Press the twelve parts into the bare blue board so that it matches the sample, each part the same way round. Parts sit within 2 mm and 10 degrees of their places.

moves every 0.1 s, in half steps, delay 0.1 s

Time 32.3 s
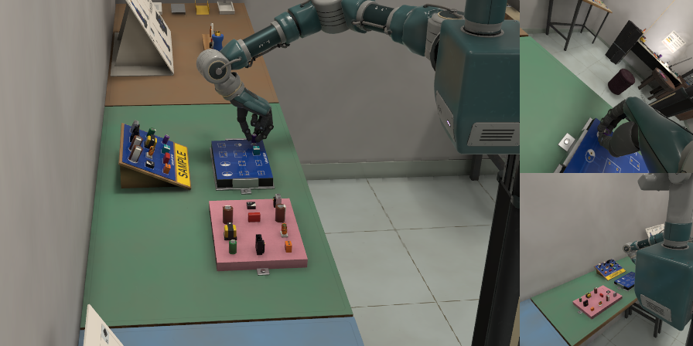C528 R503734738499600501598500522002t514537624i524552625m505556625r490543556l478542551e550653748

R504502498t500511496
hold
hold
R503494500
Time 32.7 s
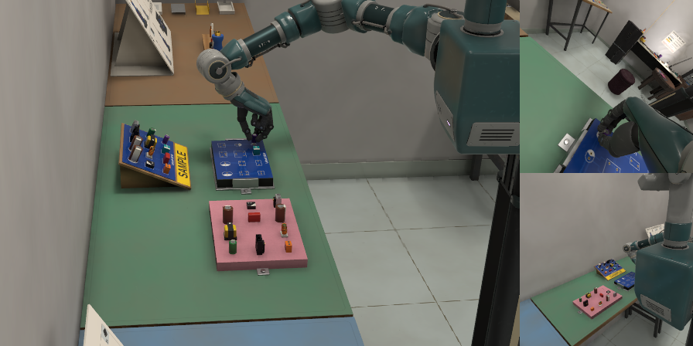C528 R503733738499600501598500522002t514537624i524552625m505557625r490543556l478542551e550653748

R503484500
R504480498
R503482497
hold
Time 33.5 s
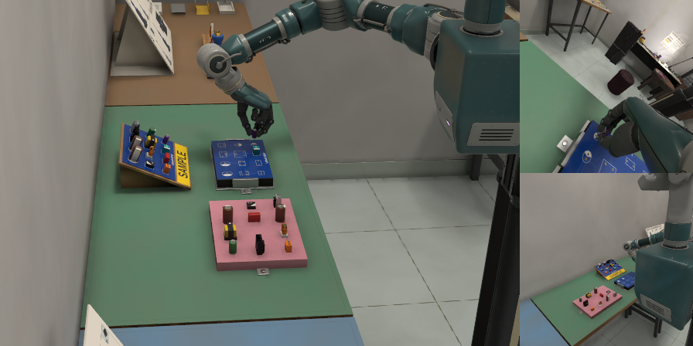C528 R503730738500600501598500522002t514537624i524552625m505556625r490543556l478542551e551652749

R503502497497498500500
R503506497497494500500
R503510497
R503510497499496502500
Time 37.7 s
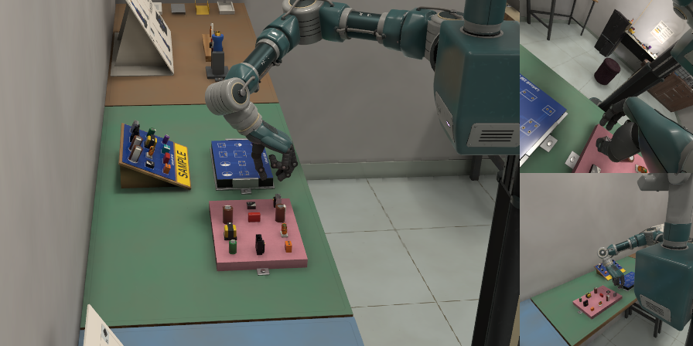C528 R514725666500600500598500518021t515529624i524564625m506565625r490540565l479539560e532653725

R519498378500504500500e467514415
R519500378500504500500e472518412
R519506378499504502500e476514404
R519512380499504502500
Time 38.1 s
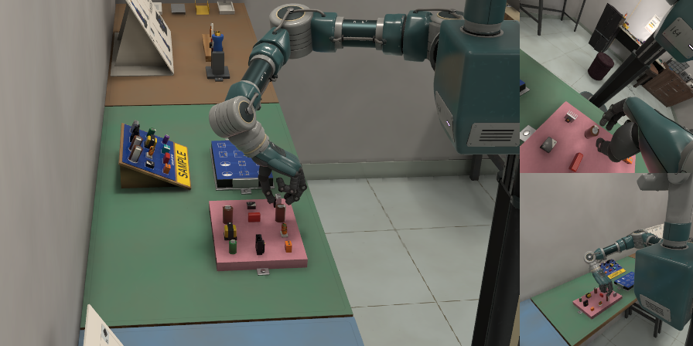C528 R518726640500600501599500515021t515529624i524564625m506565625r490540565l479539560e524655706

R516516396
R514520415500502500500
R511520447499502502500
R506518474
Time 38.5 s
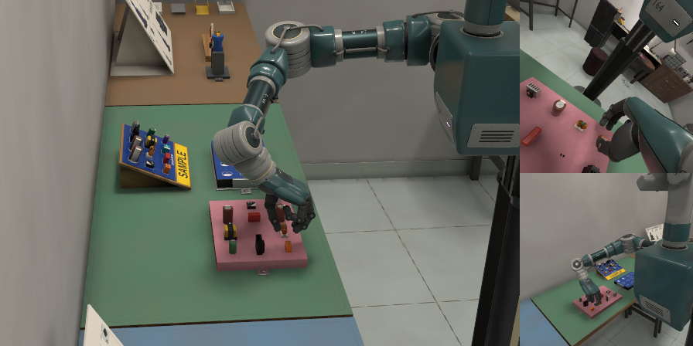C528 R521729619500600501599500513021t515529624i524564625m506565625r490540565l479539560e521658686

R502514491
R501508498
hold
hold
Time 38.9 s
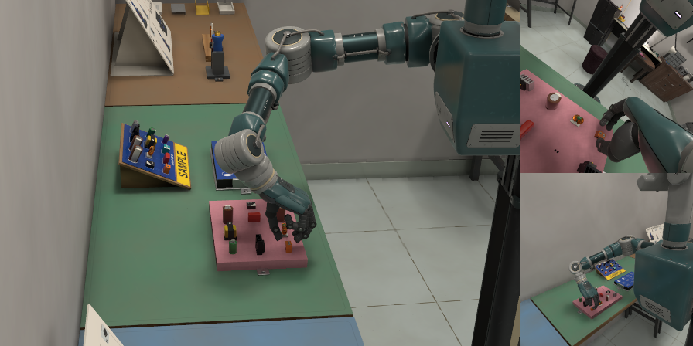C528 R521732617499600500599500513021t515529624i524564625m506565625r490540565l479539560e522660683

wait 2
R504502495498502499500
R505506494
R504512495498502499500
R503514497
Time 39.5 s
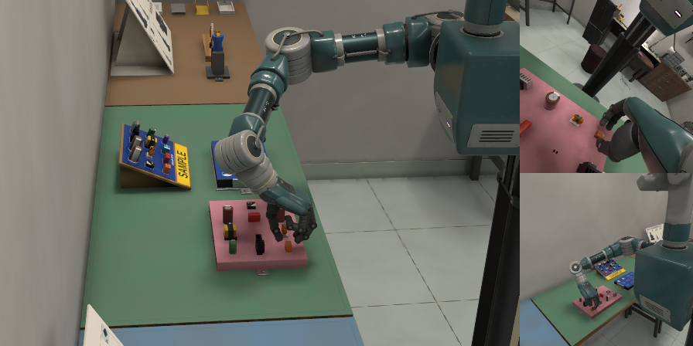C528 R522733617500600499599500512021t515529624i524564625m506565625r490540565l479539560e522661683

R503514497
R503512497t500502500i500499500m500498500
R503510500t500504500i500497500m500496500
hold
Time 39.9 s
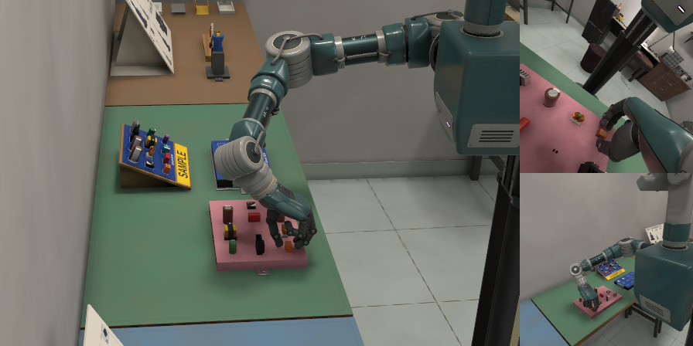C528 R522735616501600499599500511021t515529624i524564625m506565625r490540565l479539560e522663683

Rt500504500i500497500m500496500
R501500498t500504500i500497500m500496500
Ri500497500m500496500
Rt499504500i500497500m500496500
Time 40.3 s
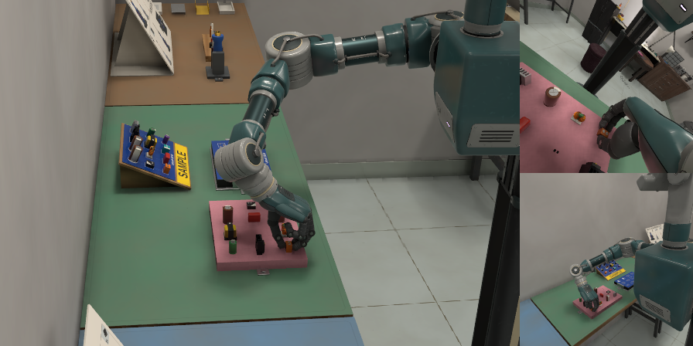C528 R522736616500600499599500511011t516534624i524560625m506559625r490540565l479539560e522663683

Rt499499500i500496500m500501500
Rt500503499i499500500m500499499
Rt501508497i499499499m500497498r500500499l500500498
Rt501513496i499497499m500494498r500500497
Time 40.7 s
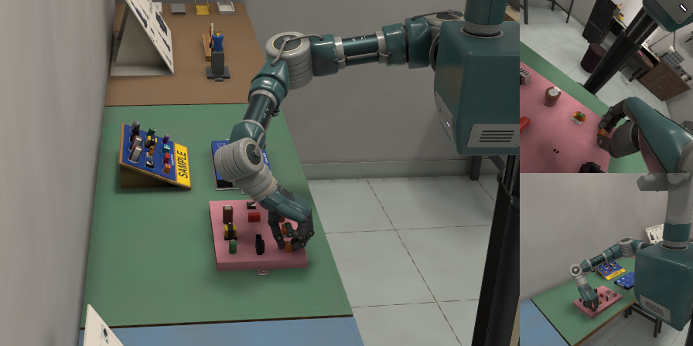C528 R522736616500600499599500511010t515533625i524558625m506558625r490540565l479539560e522663683

Ri499495498l501500497
Rr500500497
Rr500500497l501501498
Rl500500498
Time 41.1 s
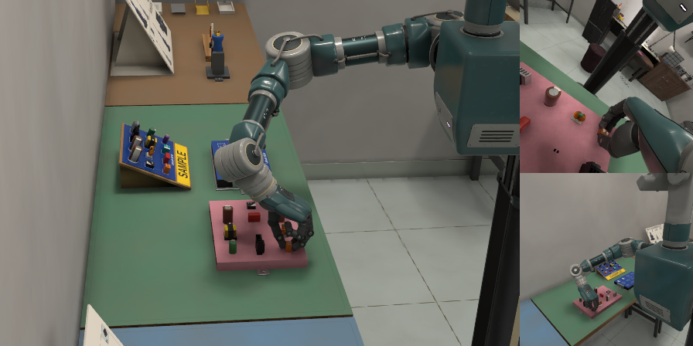C528 R522736616500600499599500511007t516536624i524559625m507558625r491540562l479539557e522663683

Rr499500497l500500498
hold
R501494498r500501497l500501498
R503486500500498500500
R502472504500492500500
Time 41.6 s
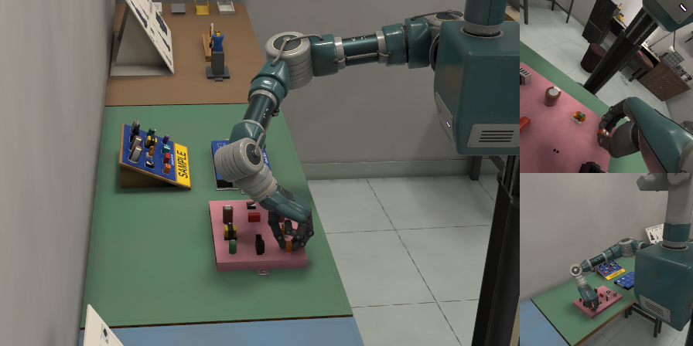C528 R522736616500600499599500511007t516536624i524559625m507558625r490540559l479540554e522663683

R500460513500484500500r499501498l500501498
R497454529500468500500
R494454545500452500500
R492466556502440501500m499494497r500502499
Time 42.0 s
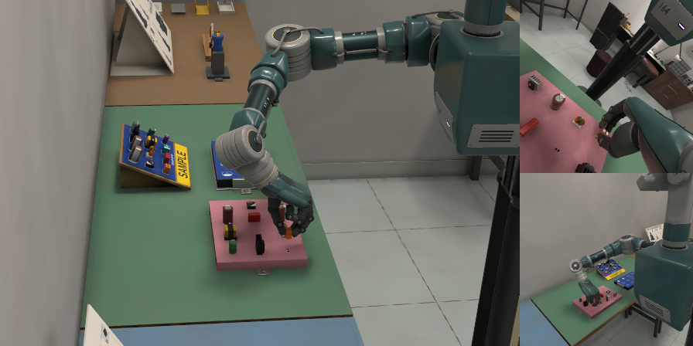C528 R521728620500600498597500525007t516536624i524559625m507558625r490542556l478541552e521658684

R491480560502432501500
R491492563503428500500
R491498563503428500500
R491500563503430500500
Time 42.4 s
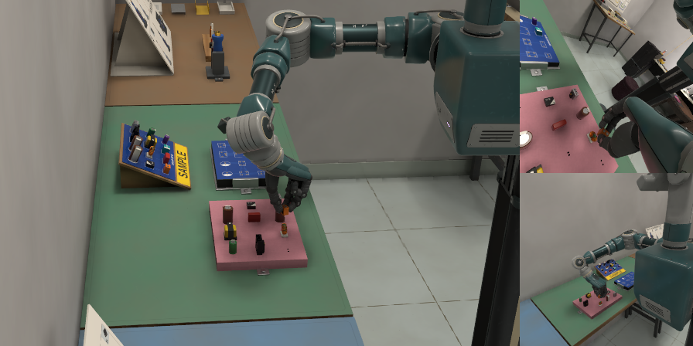C528 R519723631500600498579501562007t516536624i524559625m506557625r490543556l478542551e521652688

R491500563502430501500e504454529
R491498563502430501500e506428524
R491498563503430500500e509428526
R493498562501430498500e513446537
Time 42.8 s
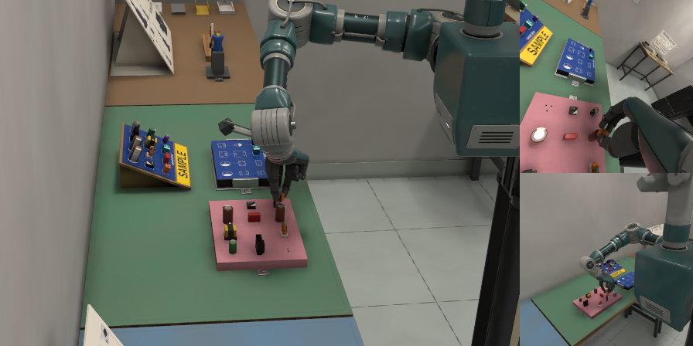C528 R517724645500600499536501593007t516536624i524559625m506557625r490543556l478542551e522643694

R493500562501430498500
R491498563500430500500
R493498562500430500500e525486579
R493500562502430501500
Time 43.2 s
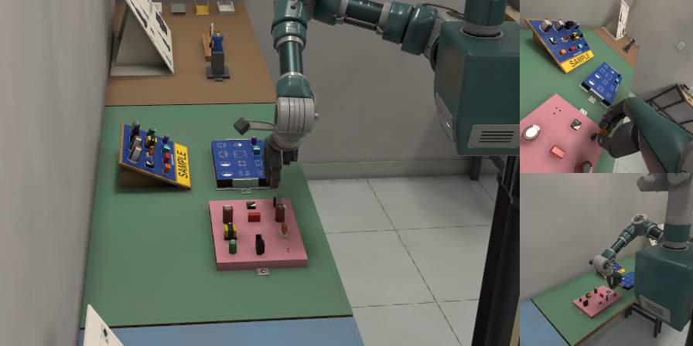C528 R515723659501600499483501599007t516536624i524559625m506557625r490543556l478542551e526633706

R493500562502430501500e543496598
R492498559500430500500e559520620
R494500560500430500500e579540634
R493500562499430502500e603548639
